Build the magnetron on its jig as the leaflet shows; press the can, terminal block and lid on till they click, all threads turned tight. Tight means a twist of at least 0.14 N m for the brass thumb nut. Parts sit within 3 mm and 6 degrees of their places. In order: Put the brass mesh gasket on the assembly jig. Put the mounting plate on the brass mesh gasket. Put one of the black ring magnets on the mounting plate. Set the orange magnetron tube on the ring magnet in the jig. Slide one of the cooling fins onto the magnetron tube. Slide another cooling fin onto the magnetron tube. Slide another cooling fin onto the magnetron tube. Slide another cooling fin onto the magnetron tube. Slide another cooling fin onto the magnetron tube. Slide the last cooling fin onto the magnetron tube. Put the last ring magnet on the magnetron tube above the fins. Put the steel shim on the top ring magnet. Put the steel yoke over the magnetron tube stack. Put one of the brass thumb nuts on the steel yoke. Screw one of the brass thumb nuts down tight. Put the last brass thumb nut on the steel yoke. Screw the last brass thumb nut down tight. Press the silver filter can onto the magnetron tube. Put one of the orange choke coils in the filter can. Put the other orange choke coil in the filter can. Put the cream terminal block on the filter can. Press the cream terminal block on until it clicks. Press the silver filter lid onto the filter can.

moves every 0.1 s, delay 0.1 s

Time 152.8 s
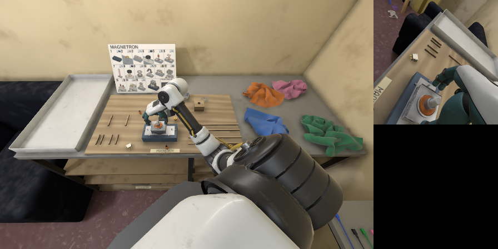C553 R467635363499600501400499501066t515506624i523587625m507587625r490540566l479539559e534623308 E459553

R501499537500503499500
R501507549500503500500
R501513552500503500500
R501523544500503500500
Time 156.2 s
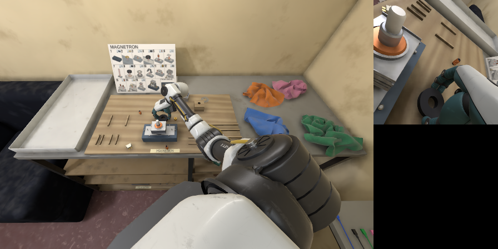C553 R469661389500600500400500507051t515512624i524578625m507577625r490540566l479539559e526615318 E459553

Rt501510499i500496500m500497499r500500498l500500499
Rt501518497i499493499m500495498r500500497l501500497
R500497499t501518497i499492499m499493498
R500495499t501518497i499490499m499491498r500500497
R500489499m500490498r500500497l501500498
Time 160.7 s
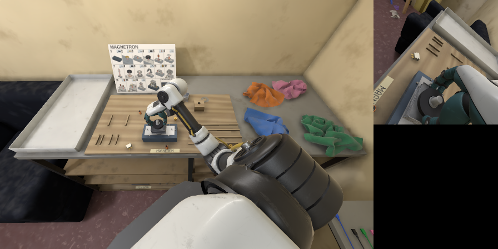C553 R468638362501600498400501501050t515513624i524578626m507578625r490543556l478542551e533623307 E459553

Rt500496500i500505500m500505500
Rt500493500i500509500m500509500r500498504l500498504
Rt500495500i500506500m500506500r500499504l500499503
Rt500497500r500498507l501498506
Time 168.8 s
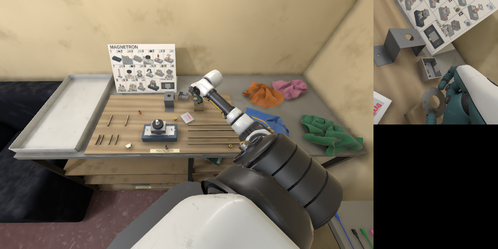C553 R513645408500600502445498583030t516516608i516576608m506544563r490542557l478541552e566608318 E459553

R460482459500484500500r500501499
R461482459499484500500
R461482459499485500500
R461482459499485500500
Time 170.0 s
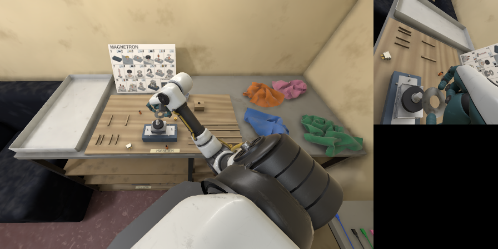C553 R470628364499600501408498538030t516516608i516576608m506545562r490543556l478542551e531625302 E459553

R495514495
R499509499
R500503499500499500500
hold
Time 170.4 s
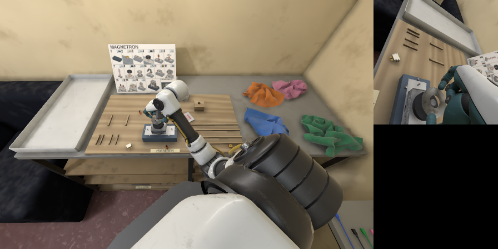C553 R468633362499600501407499536030t516516608i516576608m506545562r490543556l478542551e530626299 E459553

hold
hold
hold
R500499500499501499500
hold
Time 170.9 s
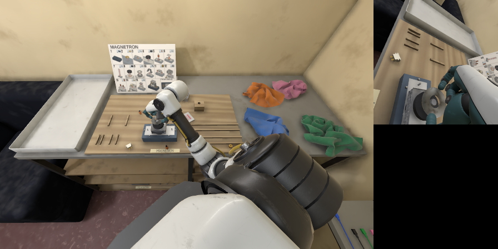C553 R468633361499600501406499535030t516516608i516576608m506545562r490543556l478542551e530626300 E459553

R499499500499500499500
hold
R499499499499500499500
R499503499
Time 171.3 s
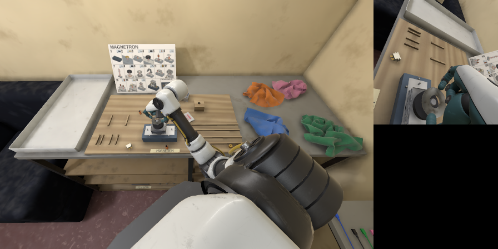C553 R468634362500600499407500536030t516516608i516576608m506545562r490543556l478542551e529626300 E459553

R500506499
R500511499
R500513499
R499512499
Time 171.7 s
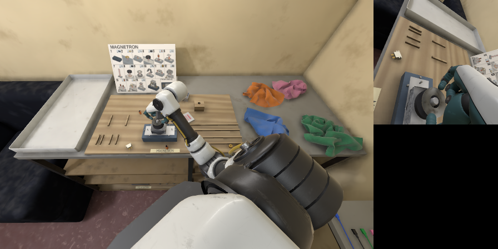C553 R468637362501600498407501536030t516516608i516576608m506545562r490543556l478542551e530627299 E459553

R499508499
hold
hold
Rt500507498i501494499
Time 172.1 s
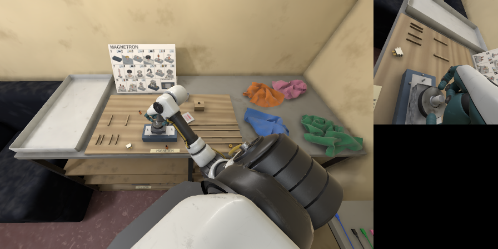C553 R468640362501600499407501536030t516516608i516576608m506545562r490543556l478542551e530627298 E459553

Rt500502500i500498500
Rt500499501i500501500
Rt500498503i500502500
hold
hold
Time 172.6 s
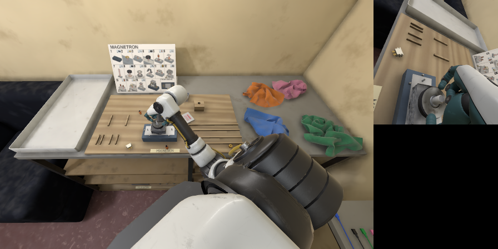C553 R468640362501600499407501536032t516515609i516578608m506545562r490543556l478542551e530627298 E459553

Rt500498502
R500500499
R500499499
Rt500498502
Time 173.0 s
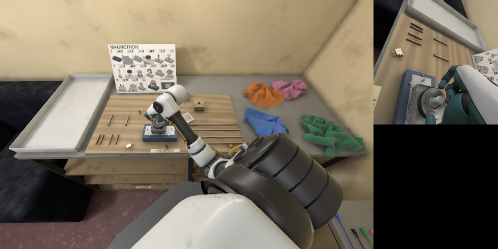C553 R468639362501600498407501536032t516514610i516578608m506545562r490543556l478542551e530627298 E459553

R499498499
R499497498t499498501
R499497498i499501501m500500501r500500501
R500495499t500501497i499501502m500499505r500498503l500500503
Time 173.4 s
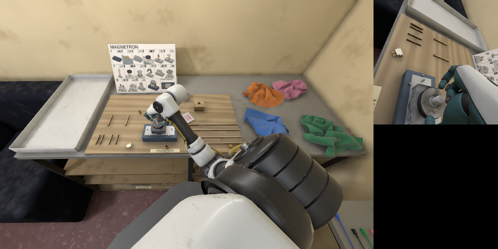C553 R468639362501600498407501536034t515513612i516579608m506545563r490543556l478542551e529627298 E459553

R500493499m500498507r500498506l500499504
R500488499m500499509r500499504l501497504
R499485501500501500500l501498505
R500486508500505500500m500501504r500500502l500500503
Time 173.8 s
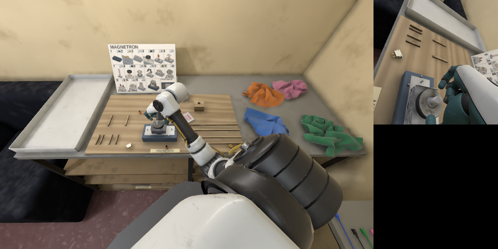C553 R468636362501600498407501536032t516514609i515580610m506543572r490541561l479539556e529626300 E459553

R502490514500509500500m500500502l500500503
R503495517500510500500r500500502
R502498516501509500500m500500501r500500502
R501499513501508500500r500500502l501500501
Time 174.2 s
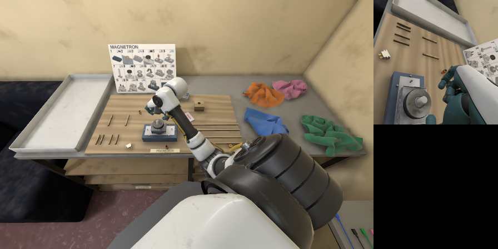C553 R469633368500600498412501547032t515514609i515580610m506543574r490541564l478539559e529625303 E459553

R500500509500506500500r500500502
hold
R500499500r500500501
hold
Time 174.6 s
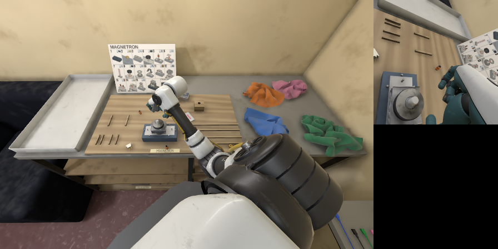C553 R469634371500600498414501552033t515514609i515580610m506544574r490541566l479539560e528624304 E459553

hold
Rt500499501i500501502m500500501
Rt501496507i501507509m499501512
Rt502487513i503516514m499510532
Rt500479513i504522512m499539547
Rt500479507i507517505m501559538
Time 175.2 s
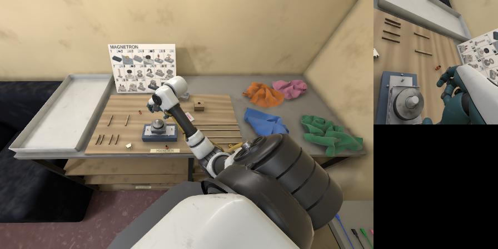C553 R469634371500600498414501552058t517502622i518597624m505553606r490541566l479539560e528624304 E459553

Rt499487502i504506501m501547519
Rt499494500i504502500m501530503
hold
hold
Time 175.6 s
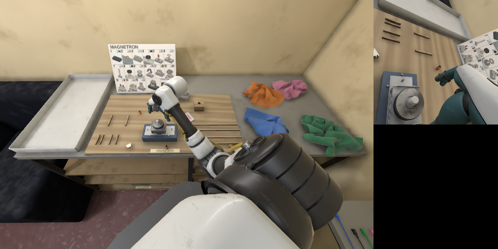C553 R469634371500600498414501552096t516489623i523604625m506604626r490541566l479539560e528624304 E459553

Rm500502500
hold
R500499500501501500500t500505501i500495501m500495500
R501499507501505500500m500495500
R502500514500509500500
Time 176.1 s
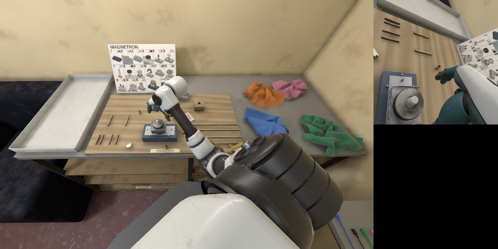C553 R469634372500600499416501554095t515492624i523601625m506602625r490541566l479539560e528624304 E459553

R503501524500514500500m500498500
R504502530500518500500
R505502534501520500500
R505502535501520499500
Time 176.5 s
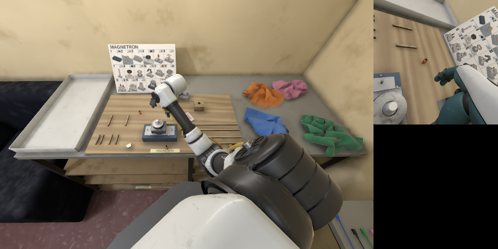C553 R471635383500600498430501571092t515493624i523601625m506600625r490541566l479539560e526622308 E459553

R505502535501520499500
R504501535501521500500
R505502535501521500500
R505502534501521500500
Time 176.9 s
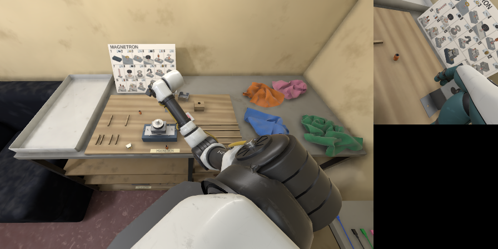C553 R473637398500600498452501588092t515493624i523601625m506600625r490541566l479539560e521618313 E459553

R505502534501521500500
R505501535502521500500
R504502534501520499500
R504502531501519499500
